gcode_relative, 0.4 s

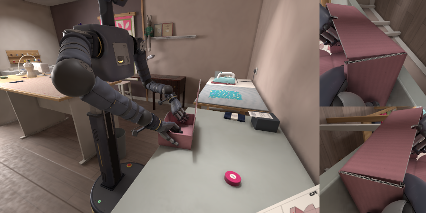R 476 -126 888, 72 -4 -69, -6 99 -13, 4, tips 14 42 122, 21 61 124, 4 61 124, -13 60 121, -28 61 109. L 451 127 895, 69 19 -70, -14 98 13, 4, tips 15 -49 123, 21 -68 124, 4 -67 124, -12 -67 121, -27 -70 109. Base. Camera 637 -701 1316, -37 85 -37, 92 39 -1

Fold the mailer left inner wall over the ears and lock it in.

T1 G91 G1 X0.0 Y0.0 Z0.0 A0.0 B0.0 C0.0 S0.4
T2 G91 G1 X-0.4 Y0.2 Z-11.0 A0.0 B0.0 C0.0 S0.3
T2 M100 (thumb) 1.3 -0.7 -0.2
T2 M100 (ring) 0.0 -1.5 0.6
T2 M100 (little) 0.1 1.2 0.0
